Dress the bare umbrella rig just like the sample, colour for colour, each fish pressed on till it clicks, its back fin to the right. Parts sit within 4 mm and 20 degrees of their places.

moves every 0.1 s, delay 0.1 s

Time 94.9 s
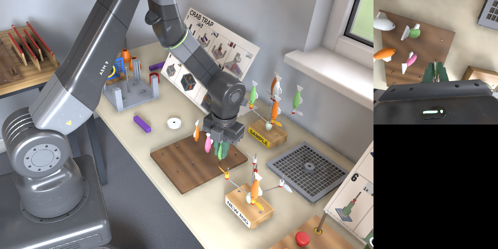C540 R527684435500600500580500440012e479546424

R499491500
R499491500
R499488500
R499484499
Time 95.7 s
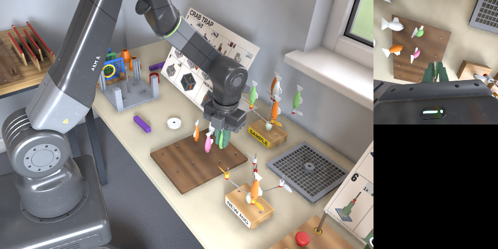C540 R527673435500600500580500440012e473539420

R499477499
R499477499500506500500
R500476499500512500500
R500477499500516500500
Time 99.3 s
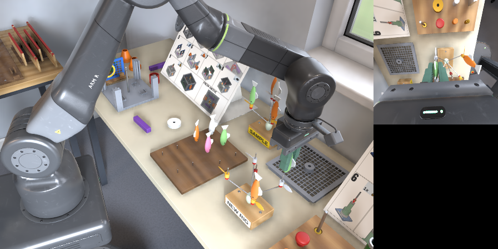C540 R561650391500600500419500441012e483541396

R499500500
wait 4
R499500501
hold
R498499501
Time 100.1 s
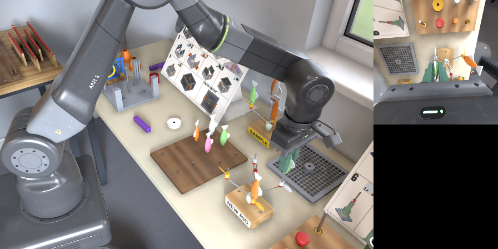C540 R561652391500600500419500441012e484541396

hold
hold
hold
R500500500
R500502500
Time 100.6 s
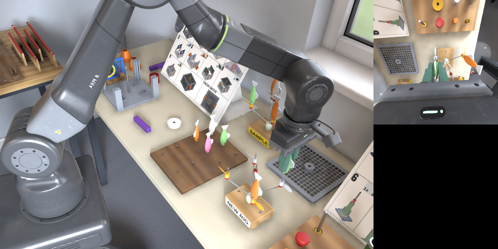C540 R560652391500600500420500441012e483541396

R499504500
R498504501
R499504501
R499504500
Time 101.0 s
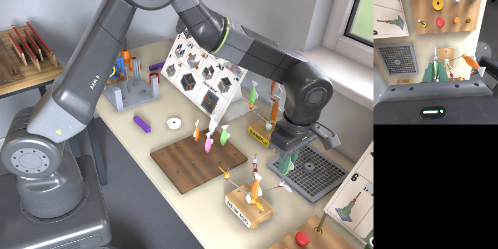C540 R560653391500600500419500441012e484542396

R499503500
R499502500
R499502501
R499502501
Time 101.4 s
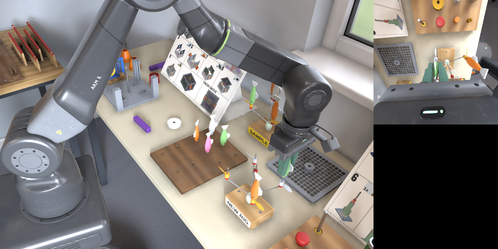C540 R560655391500600500419500441012e485542396

R499502500
R499503500
R499504500
R499503500
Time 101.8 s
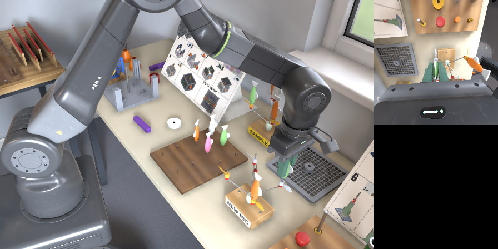C540 R560656391500600500419500441012e486543396

R499503500
R499504500
R499504500
R498503500
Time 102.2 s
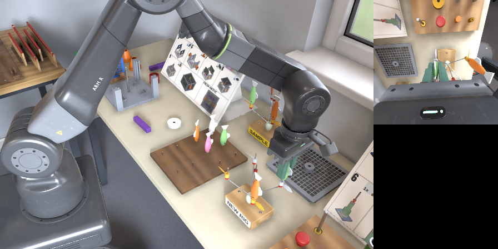C540 R560658391500600500419500441012e487544397

R498502500
R499502500
R499502500
R499501500
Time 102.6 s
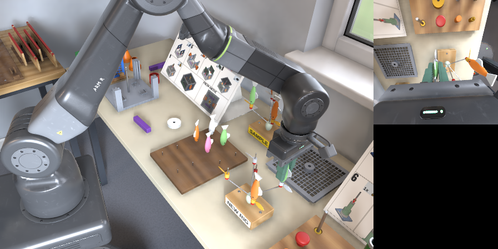C540 R560660391500600500420500441012e487544397

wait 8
R499499500
hold
hold
hold
hold
hold
hold
R499498500
R499497500
hold
hold
hold
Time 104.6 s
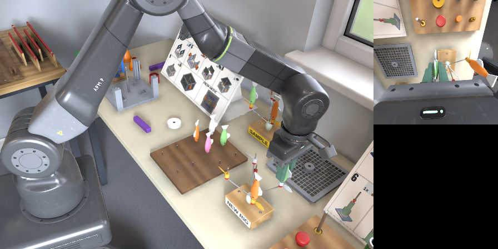C540 R560660391500600500420500441012e487544397

hold
hold
R498497501
R498494501
R499494500
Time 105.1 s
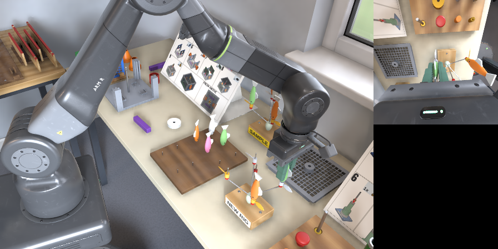C540 R560659391500600500419500441012e487544397

R499495500
hold
R498498500
hold
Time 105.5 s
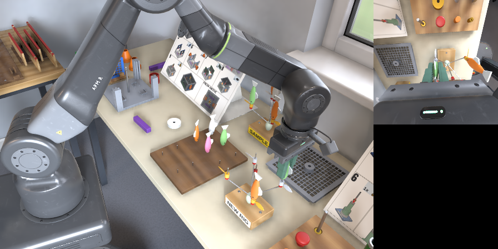C540 R560657391500600500419500441012e486543396

hold
R499500500
R499502501
R500503501
R500504500
R499504500
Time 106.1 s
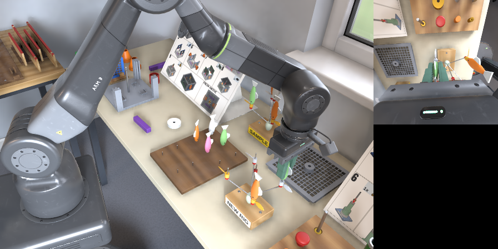C540 R560658391500600500419500441012e486543397

R499504500
R499503500
R499502500
R499502500
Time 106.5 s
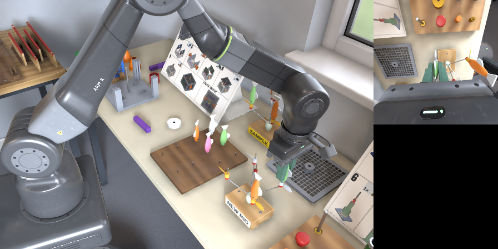C540 R560660391500600500419500441012e487544397

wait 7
R499501500
R499500501
R499499501
R499498501
hold
R499497501
hold
hold
hold
hold
hold
R499498501
R499499500500500500519
hold
hold
hold
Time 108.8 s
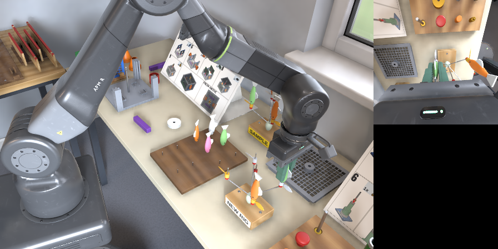C540 R560660391500600500420500441012e487544397

hold
hold
hold
hold
R499496501
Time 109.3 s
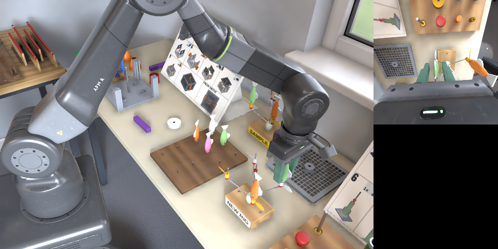C540 R560660391500600500420500441031e487544397

R500492501
R500485500
R500480500
R499474500
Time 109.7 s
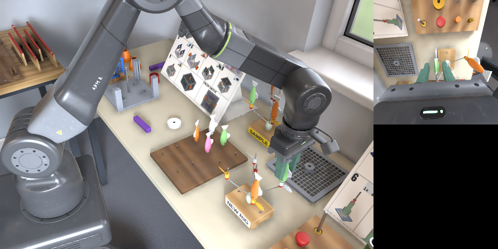C540 R561655391500600500420500441031e486543396

R498468501
R498465501
R497465504
R493476514500496500500
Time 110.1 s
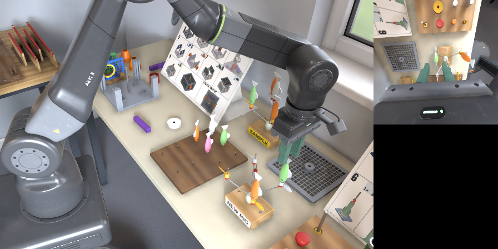C540 R560644392500600500420500441031e480539396

R488487525500490500500
R486499531500486500500
R485506532500483500500
R485509533500482500500
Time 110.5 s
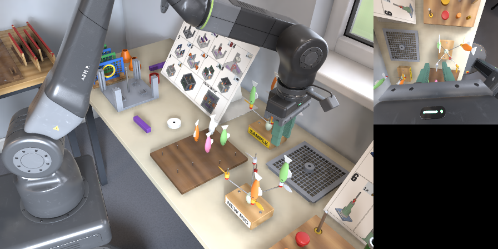C540 R556638402500600500430500429031e475535399

R485509533500482500500
R484508533500482500500
R484509533500482500500
R484511531500482500500
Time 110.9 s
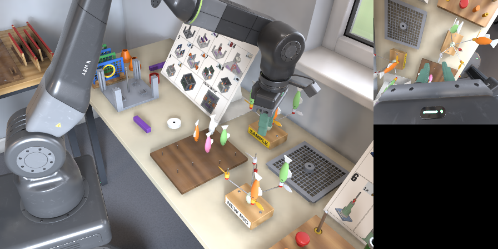C540 R550642415500600500449500414031e472535405

R485512530501482500500
R485513530501482500500
R486513530500482500500
R486514531500482500500
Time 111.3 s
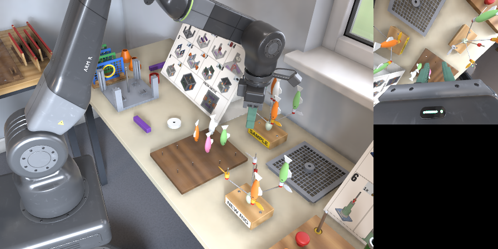C540 R543648430500600500477500403031e470535411

R486515531500482500500
R486514531501482500500
R486513531501482500500
R485512530500483500500
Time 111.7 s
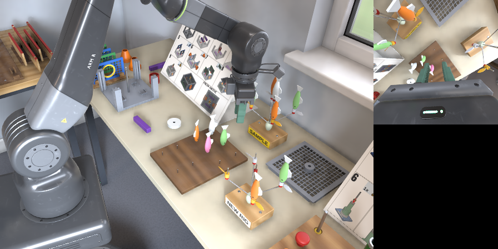C540 R538654444500600500504500400031e470537418

R485513529500486500500
R487519525500491500500
R490526520
R494531511
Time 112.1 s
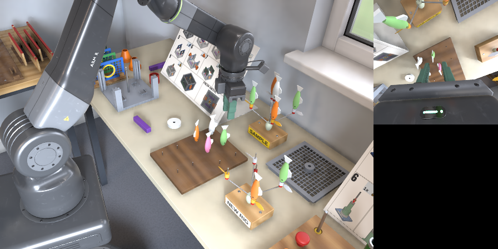C540 R532662455500600499522499402031e469540426

R498533504
R499533499
R499531499
R500526499
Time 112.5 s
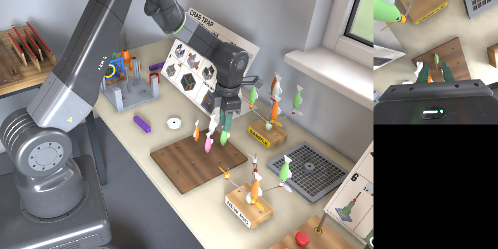C540 R531676457500600499521499402031e475547432

R500521499
R499515498
R499509499
R499503499
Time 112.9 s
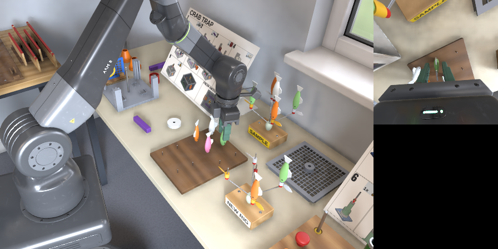C540 R531684457500600499521499402031e479552436

hold
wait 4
R500500499
hold
R500500498
